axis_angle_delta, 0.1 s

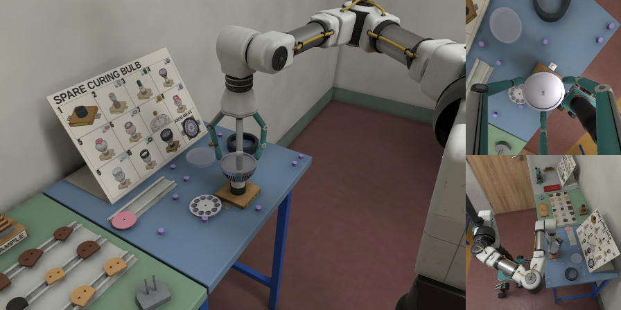R 495 -98 105, 0 0 -100, -100 -8 0, 95, tips 0 -54 199, 47 27 200, -47 27 200. Base. Camera 100 528 644, 45 -69 -57, -83 -55 0

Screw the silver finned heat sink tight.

position: -0.1 0.0 0.0; rotation: 0.00 0.00 1.00 31.3; gripper: 8.8; thumb: 0.0 0.5 0.0; index: -0.4 -0.2 0.0; middle: 0.4 -0.2 0.0
base: 0.0 0.0 0.0
